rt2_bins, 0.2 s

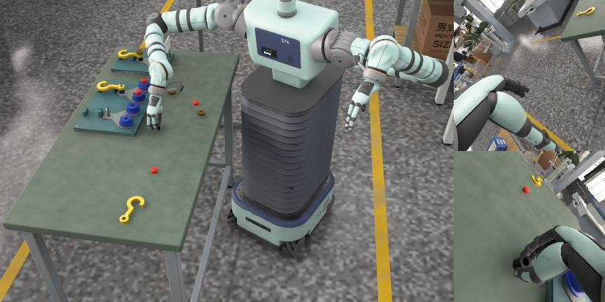R 505 -286 818, 0 0 -100, 98 21 0, 17, tips 12 23 105, 18 53 106, 3 51 106. L 392 427 1088, 0 0 -100, -100 0 0, 81, tips 13 10 103, 18 -89 104, 3 -89 105. Base. Camera 1575 824 2022, -60 -44 -66, -58 82 -2

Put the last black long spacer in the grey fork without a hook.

0 128 128 128 128 128 128 249 129 135 127 127 124 127 128 131 127 128 128 128 128 128 128 0 128 128 128 128 128 128 128 128 128 128 128 128
